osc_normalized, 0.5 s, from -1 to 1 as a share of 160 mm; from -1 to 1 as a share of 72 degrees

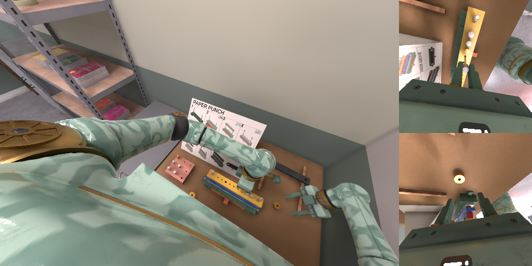R 399 -251 111, -25 43 -87, -87 -50 0, 55. L 331 -19 200, -1 1 -100, -100 -1 1, 13. Base. Camera 77 40 789, 53 33 -78, 53 -85 0

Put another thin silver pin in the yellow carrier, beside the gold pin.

[0.000, 0.000, 0.000, 0.000, 0.000, 0.000, -0.01, -0.001, -0.001, -0.060, 0.000, 0.000, 0.000, 0.85, 0.000, 0.000, 0.000]
